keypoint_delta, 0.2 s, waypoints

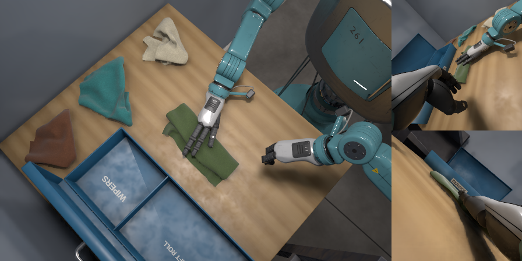R 28 964 278, -23 88 -41, -44 -47 -76, 29, tips 55 104 74, 26 142 99, 5 154 102. L 223 819 179, 0 100 0, 100 0 1, 31, tips 15 -24 124, 21 -70 125, 4 -70 125. Base. Camera 1773, 1 96 29, 100 -1 0

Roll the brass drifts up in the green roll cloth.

R492501493502504506498500498t500500501i500502496m500499501 L500500500495500500504500500t500499500i500500500m500500500 B500500500
